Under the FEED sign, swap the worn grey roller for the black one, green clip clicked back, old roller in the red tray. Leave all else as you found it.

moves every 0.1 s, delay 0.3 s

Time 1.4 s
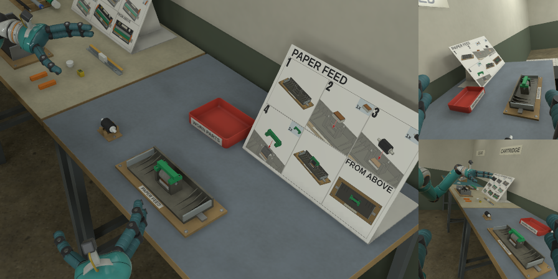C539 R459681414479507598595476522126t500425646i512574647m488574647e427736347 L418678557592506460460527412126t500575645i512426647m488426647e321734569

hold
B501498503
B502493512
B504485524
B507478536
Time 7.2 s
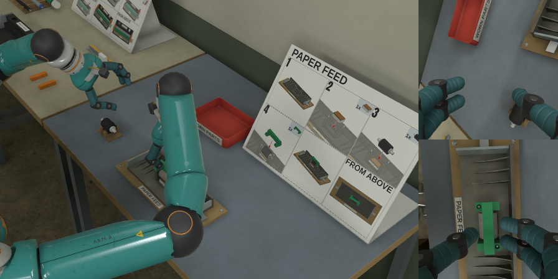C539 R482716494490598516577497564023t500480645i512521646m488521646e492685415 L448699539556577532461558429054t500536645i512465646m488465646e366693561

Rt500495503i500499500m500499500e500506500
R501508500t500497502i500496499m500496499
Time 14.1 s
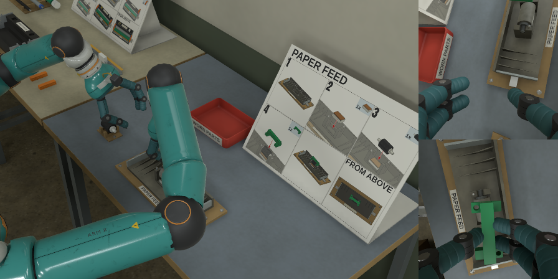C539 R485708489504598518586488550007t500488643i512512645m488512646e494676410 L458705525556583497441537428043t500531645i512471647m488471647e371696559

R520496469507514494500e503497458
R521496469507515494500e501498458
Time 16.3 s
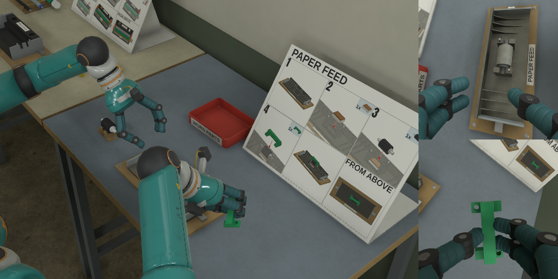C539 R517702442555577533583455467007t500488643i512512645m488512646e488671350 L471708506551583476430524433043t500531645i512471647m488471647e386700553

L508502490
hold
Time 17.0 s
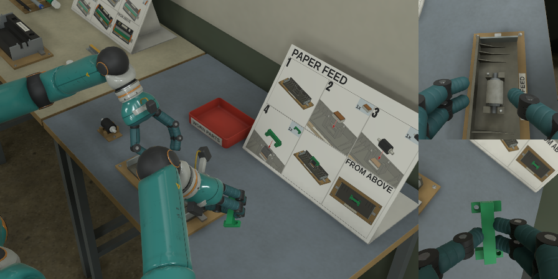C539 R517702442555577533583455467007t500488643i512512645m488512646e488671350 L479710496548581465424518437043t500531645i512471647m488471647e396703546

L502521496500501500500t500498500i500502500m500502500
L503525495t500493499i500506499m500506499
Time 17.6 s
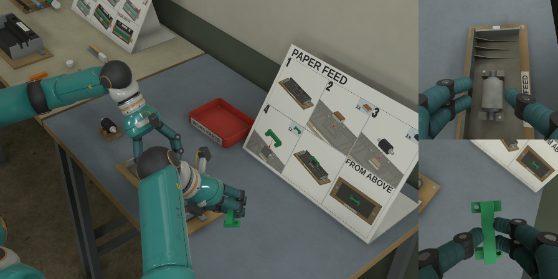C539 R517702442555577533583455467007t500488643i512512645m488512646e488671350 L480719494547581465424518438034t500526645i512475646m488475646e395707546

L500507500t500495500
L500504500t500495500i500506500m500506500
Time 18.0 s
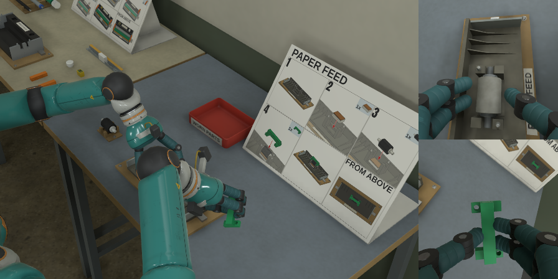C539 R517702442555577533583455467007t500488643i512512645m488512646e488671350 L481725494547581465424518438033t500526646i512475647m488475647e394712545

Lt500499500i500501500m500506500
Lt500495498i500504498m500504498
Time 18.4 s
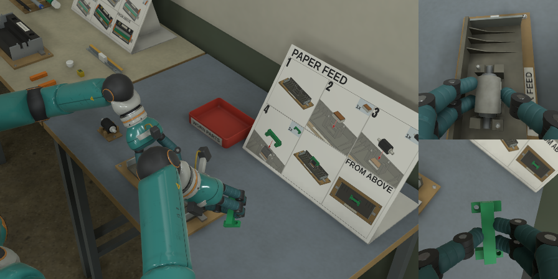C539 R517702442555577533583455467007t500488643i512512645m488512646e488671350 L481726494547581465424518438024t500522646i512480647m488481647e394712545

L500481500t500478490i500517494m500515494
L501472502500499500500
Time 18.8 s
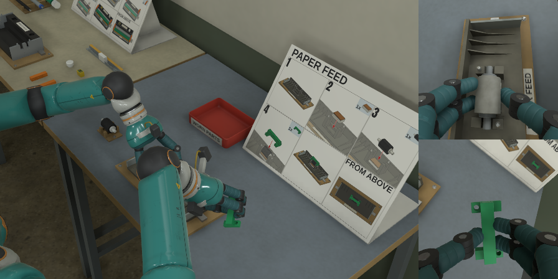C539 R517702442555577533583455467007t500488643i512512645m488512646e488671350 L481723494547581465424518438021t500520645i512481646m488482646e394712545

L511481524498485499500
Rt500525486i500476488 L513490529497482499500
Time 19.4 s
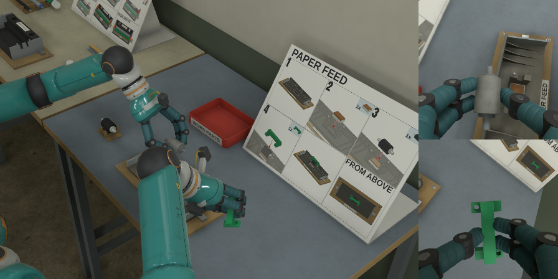C539 R517702442555577533583455467007t500488643i512512645m488512646e488671350 L486710505555579473440515422021t500520645i512481646m488482646e396703546

L515501529497481499500
L515503529497481498500
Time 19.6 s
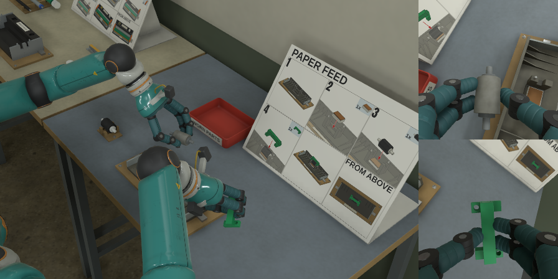C539 R517702442555577533583455467007t500488644i512512645m488512646e488671350 L489710509558578477448514416021t500520645i512481646m488482646e395703547

L515504529498481498500
L514506529498481499500
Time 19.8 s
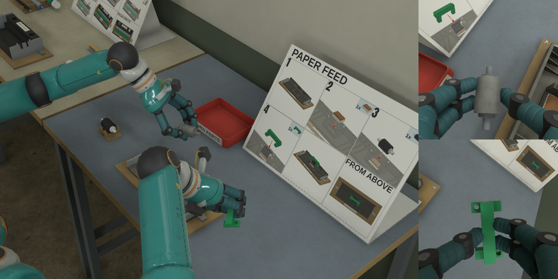C539 R517702442555577533583455467007t500488644i512512645m488512646e488671350 L493709518562577486464512408021t500520645i512481646m488482646e395703547

L514507529498482499500
L515509530497482498500
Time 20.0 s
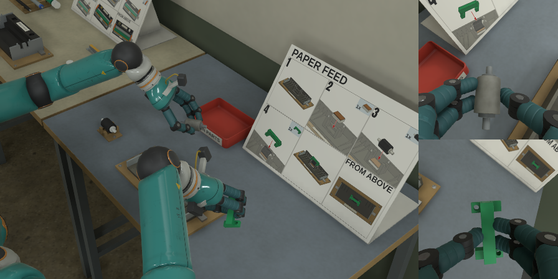C539 R517702442555577533583455467007t500488644i512512645m488512646e488671350 L496710524565576493478510403021t500520645i512481646m488482646e396703547

L515510529497481498500
L515510529498481498500
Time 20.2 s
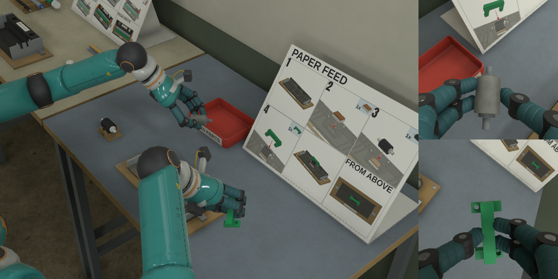C539 R517702442555577533583455467007t500488644i512512645m488512646e488671350 L499712531565576501491509401021t500520645i512481646m488482646e397702546

L515510528498482499500
L514510527498483499500
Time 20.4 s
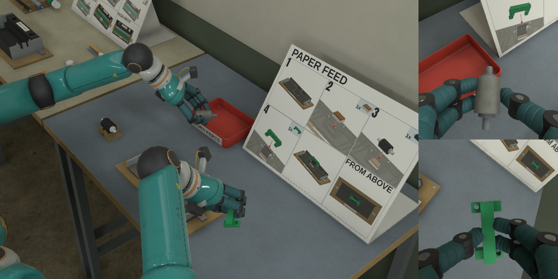C539 R517702442555577533583455467007t500488644i512512645m488512646e488671350 L502713536566575506501507400021t500520645i512481646m488482646e398702545

L512509524498484498500
L509507517499488499500
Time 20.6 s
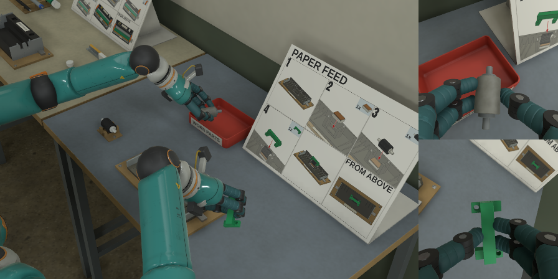C539 R517702442555577533583454467007t500488644i512512645m488512646e488671350 L506716544565575515519504402021t500520645i512481646m488482646e400702544

L506504512499492499500
L503502506
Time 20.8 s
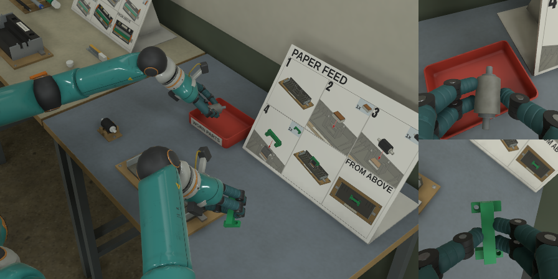C539 R517702442555577533583454467007t500488644i512512645m488512646e488671350 L509718550563575522531502405021t500520645i512481646m488482646e402702542

hold
L500500500501500500500
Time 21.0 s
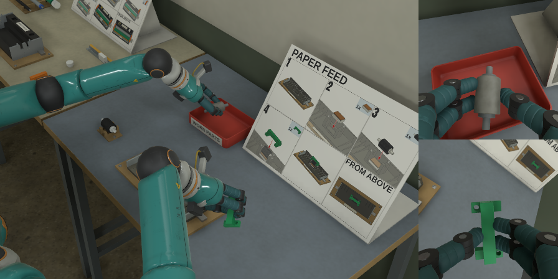C539 R517702442555577533583454467007t500488644i512512645m488512646e488671350 L511719553561575526538500408021t500520645i512481646m488482646e404701540

hold
hold
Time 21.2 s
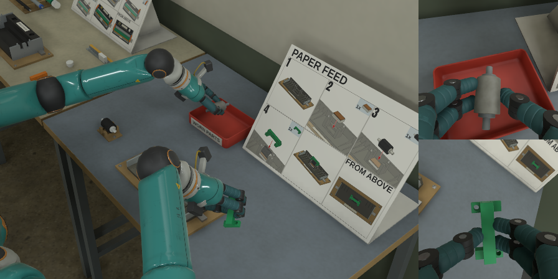C539 R517702442555577533583455467007t500488644i512512645m488512646e488671350 L511720554561574527540500408021t500520645i512481646m488482646e405701540

L503507500
L505514500
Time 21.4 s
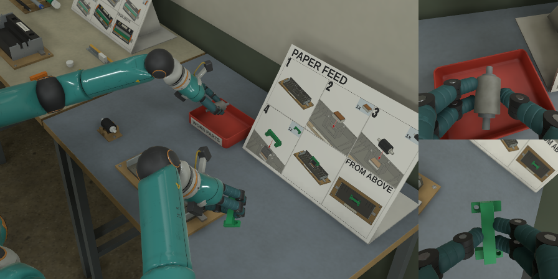C539 R517702442555577533583455467007t500488644i512512645m488512646e488671350 L511720554561574527540500409021t500520645i512481646m488482646e405701540

L507521500e504511492
L508524500500501500500
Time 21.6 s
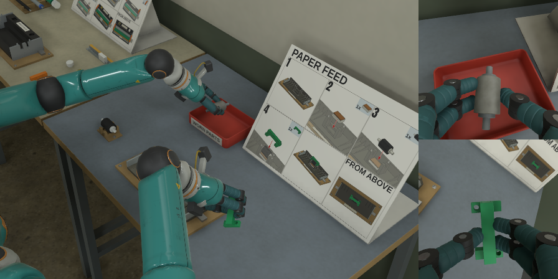C539 R517702442555577533583455467007t500488644i512512645m488512646e488671350 L512720554561574527540500409021t500520645i512481646m488482646e405701540

L506521499
L502516500t500485494i500513495m500512496
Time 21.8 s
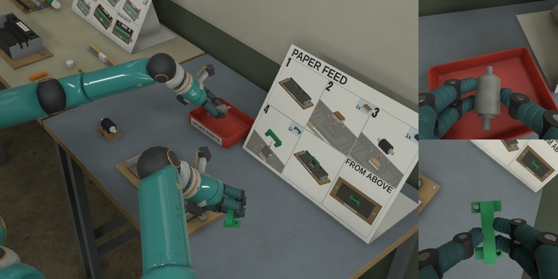C539 R517702442555577533583455467007t500488644i512512645m488512646e488671350 L513724554561574527540500409021t500520645i512481646m488482646e405702539

Ri500475487 L500509500t500495499i500505499m500504499
Lt500501500i500499500m500499500
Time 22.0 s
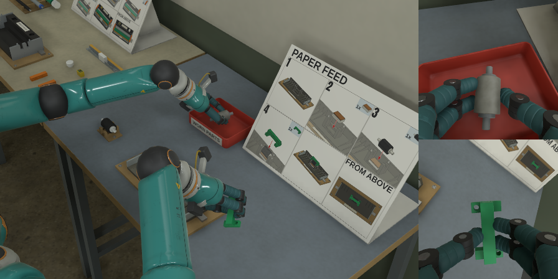C539 R517702442555577533583454467007t500488644i512512645m488512646e488671350 L514728554561574527540500408021t500520645i512481646m488482646e406705537

L500503500t500502500i500498500m500498500
Lt500502499i500496500m500496500
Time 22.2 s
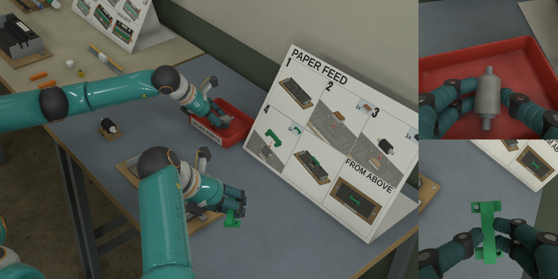C539 R517702442555577533583455467007t500488644i512512645m488512646e488671350 L515731554561574527540500408021t500520645i512481646m488482646e406706536

Lt500503500i500496500m500495501
Lt500508500i500492500m500488501
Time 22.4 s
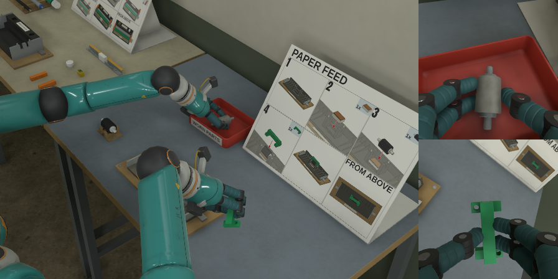C539 R517702442555577533583455467007t500488644i512512645m488512646e488671350 L515732554562574527540500408024t500522645i512480647m488482646e406706536

Lt500503500i500497500m500491501
L497496501t500505500i500495500m500485501
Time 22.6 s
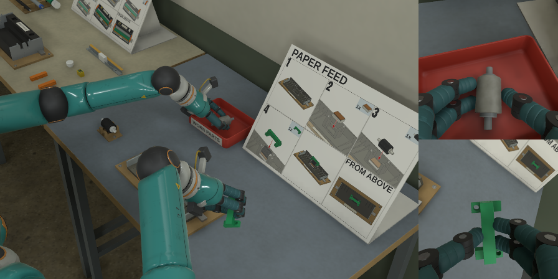C539 R517702442555577533583455467007t500488644i512512645m488512646e488671350 L515732554562574527539500408027t500524645i512478647m488481645e406706536

L493487499m500487501
L488473496i500497500m500493501
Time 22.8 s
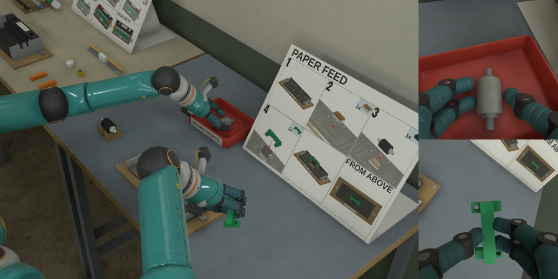C539 R517702442555577533583455467007t500488644i512512645m488512646e488671350 L515732554562574527539500408035t500528645i512474647m488478646e406706536

L483463494500502500500m500501500
L474463494501507502500m500504500
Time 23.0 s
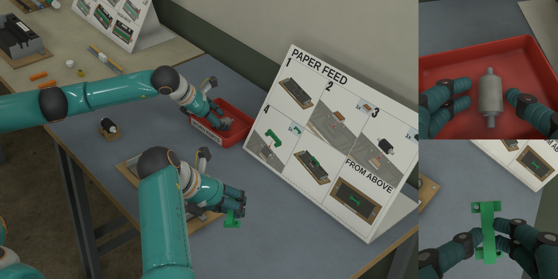C539 R517702442555577533583455467007t500488644i512512645m488512646e488671350 L515731554561574527540501408038t500528645i512473647m488473646e406706536

L465470496503513503500m500504500
L461481498504516504500
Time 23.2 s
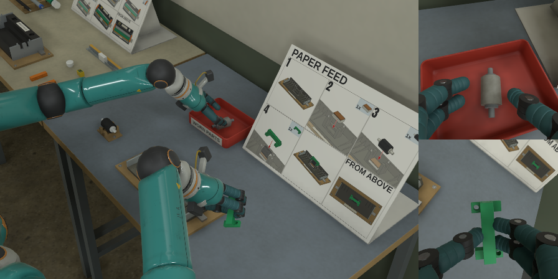C539 R517702442555577533583455467007t500488644i512512645m488512646e488671350 L511724553562574527539500408045t500531645i512471647m488465647e405705538

L462489499504518504500e469501521
L463493500504519504500e470502518
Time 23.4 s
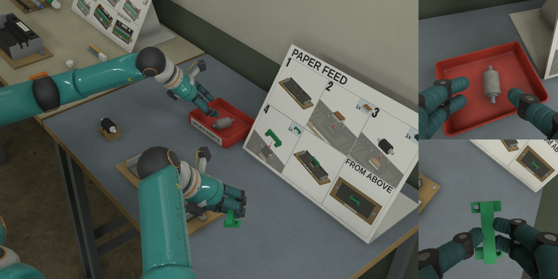C539 R517702442555577533583455467007t500488644i512512645m488512646e488671350 L505716551562575524533503406044t500531645i512470647m488468647e401702542

L463494500504519504500
L463495500504518505500
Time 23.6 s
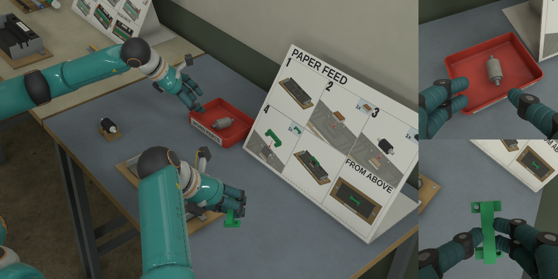C539 R517702442555577533583455467007t500488644i512512645m488512646e488671350 L498713551563575520524506403044t500531645i512470647m488469647e395702548

L464497500504518505500
L464498500504519504500
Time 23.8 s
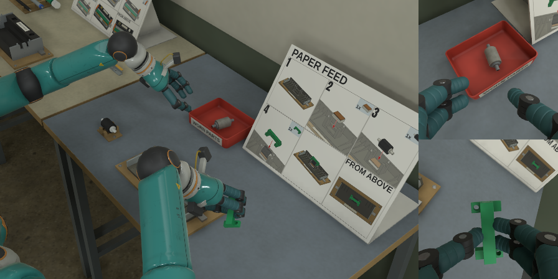C539 R517702442555577533583455467007t500488644i512512645m488512646e488671350 L488711551564576513507511401044t500531645i512470647m488470647e388702552

L463499500504519504500
L464501500504518504500
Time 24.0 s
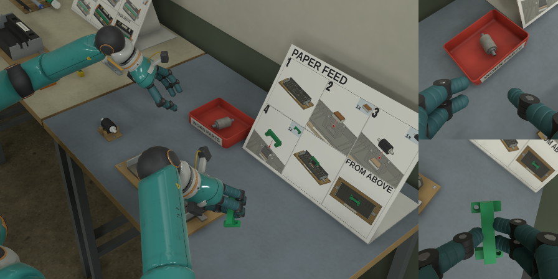C539 R517702442555577533583455467007t500488644i512512645m488512646e488671350 L480710551562578507494514401044t500531645i512470647m488470647e381702555

L465502500504518504500
L464504500504518504500e473501505
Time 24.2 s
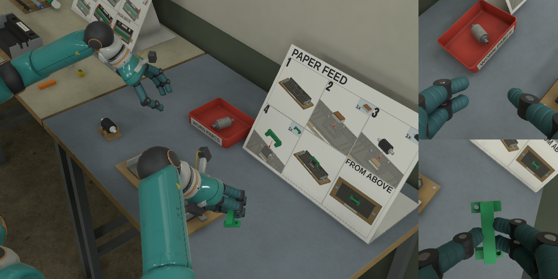C539 R517702442555577533583455467007t500488644i512512645m488512646e488671350 L472710550561579501480518404044t500531645i512470647m488470647e374701558

L464505500504518504500e473500504
L464506500504519504500
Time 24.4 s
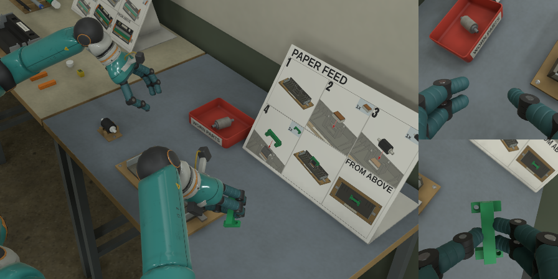C539 R517702442555577533583455467007t500488644i512512645m488512646e488671350 L465710550558581496466520408044t500531645i512470647m488470647e368700560

L464506500504518504500
L466507500504517504500
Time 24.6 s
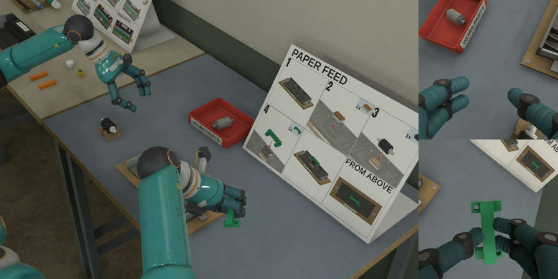C539 R517702442555577533583455467007t500488644i512512645m488512646e488671350 L459711550556582493457522412044t500531645i512470647m488470647e361700561

L470506500503515504500
L477505499502512503500
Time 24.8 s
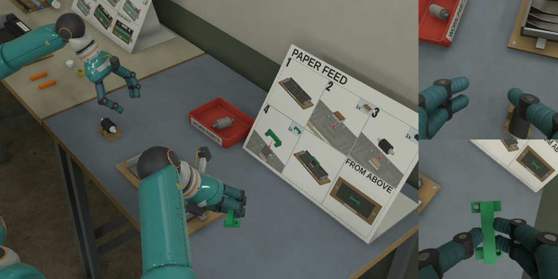C539 R517702442555577533583455467007t500488644i512512645m488512646e488671350 L449712550552584487442524422044t500531645i512470647m488470647e355700562

L484503499502509502500
L491502500
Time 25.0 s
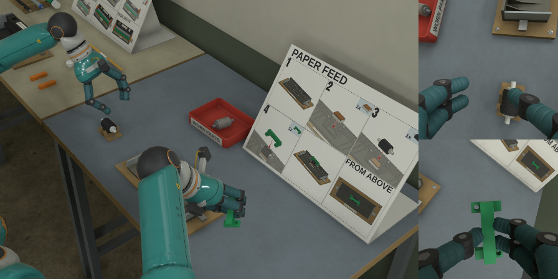C539 R517702442555577533583455467007t500488644i512512645m488512646e488671350 L442714550548586484432525431044t500531645i512470647m488470647e349699562

hold
hold
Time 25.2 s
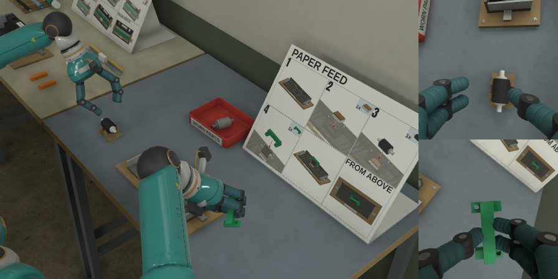C539 R517702442555577533583455467007t500488644i512512645m488512646e488671350 L437715549545587481427524437044t500531645i512470647m488470647e345698562

hold
L501502500502500502500i500501500m500501500
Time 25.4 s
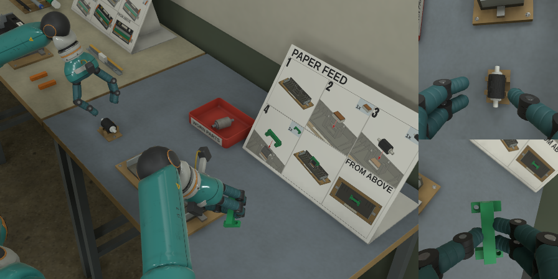C539 R517702442555577533583455467007t500488644i512512645m488512646e488671350 L435715550544588481425525439044t500531645i512470647m488470647e343698562

L501504499504499504500t500494499i500505499m500505499
L502506498506498507500t500498500i500502500m500503500
L503508497507498509500t500493499i500505499m500506499
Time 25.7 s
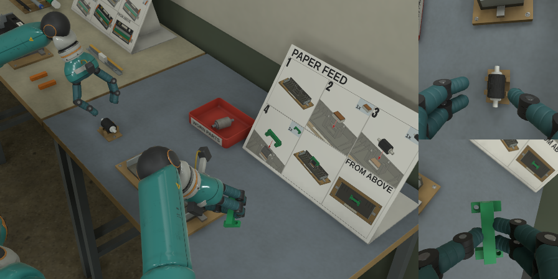C539 R517702442555577533583455467007t500488644i512512645m488512646e488671350 L435715550544588481425524439044t500531645i512470647m488470647e343698562

L503510496509498510500t500501500i500499500m500500501
L503511496511497511500i500499500m500499500
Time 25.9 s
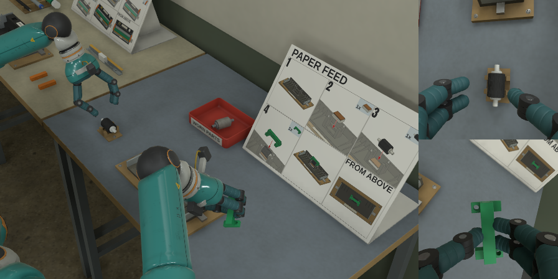C539 R517702442555577533583455467007t500488644i512512645m488512646e488671350 L436716549541590484424524439041t500530645i512471647m488471647e344697562

L504511496511497512500t500503501e524493500
L504511496510497511500e523489499
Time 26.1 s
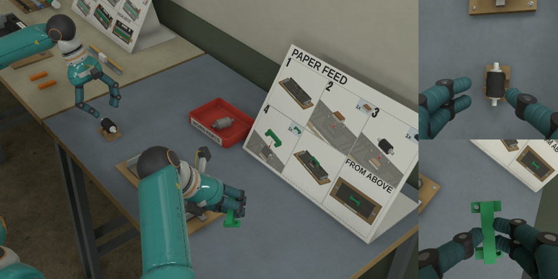C539 R517702442555577533583454467007t500488644i512512645m488512646e488671350 L436717549537592488424523439038t500528645i512473646m488473646e348696562

L502512497508497509500e517492499
L501512498506498506500e511495499
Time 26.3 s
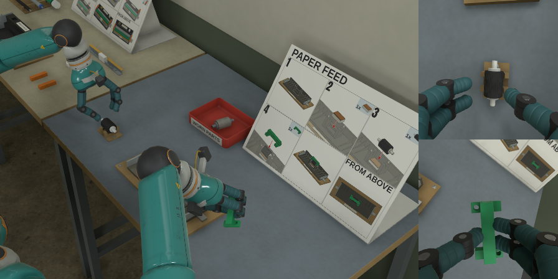C539 R517702442555577533583454467007t500488644i512512645m488512646e488671350 L436720548530595495423521439035t500527645i512474646m488474647e353696562

L501513499503499504500e504497500
L501510500t500496500i500503500m500504500e501496500
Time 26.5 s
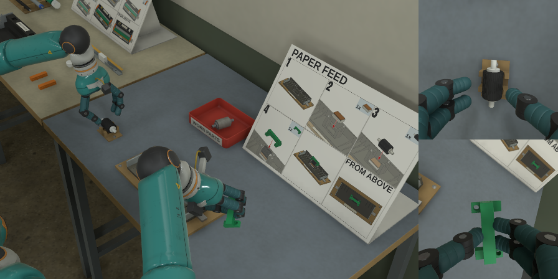C539 R517702442555577533583454467007t500488644i512512645m488512646e488671350 L437723548520598505423519439039t500529645i512473646m488473646e358693562

L500507500t500495500i500504500e499501500
L500504500t500495500i500504500m500504500e499501500
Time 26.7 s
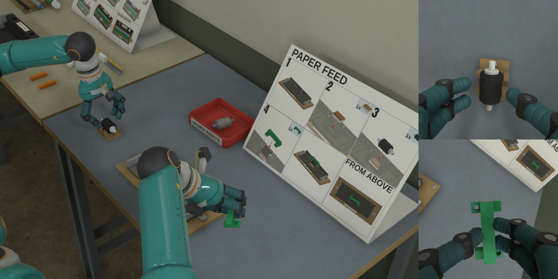C539 R517702442555577533583455467007t500488644i512512645m488512646e488671350 L437726547515598510423518438039t500529645i512473646m488473646e361692562

Lt500495500i500504500m500504500
Lt500495500i500504500m500504500
